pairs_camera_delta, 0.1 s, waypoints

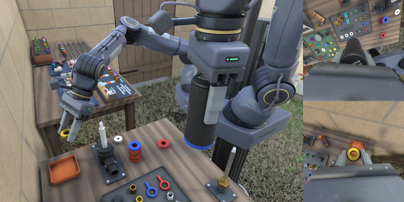R -267 103 592, -36 93 7, -76 -34 56, 44. L 95 9 341, 0 86 52, -13 -51 85, 57. Base. Camera 556, 0 -85 -52

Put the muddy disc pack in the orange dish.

R: position x=-37 y=+58 z=+23 rotation rx=-0.2 ry=-0.1 rz=+0.3 grip=-6 | L: position x=+0 y=+0 z=-1 rotation rx=+0.1 ry=+0.0 rz=+0.0 grip=-10 | base forward=+1 left=+0 turn_left=+0.0
